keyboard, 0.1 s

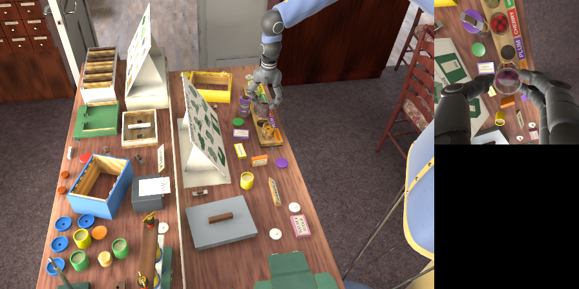R 200 989 1214, 0 100 0, 98 0 -21, 43, tips 0 -33 176, 15 34 178, -15 32 178. Base. Camera 1956, 0 72 70, 100 0 0

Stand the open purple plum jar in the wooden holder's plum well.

> f12 w3 x15
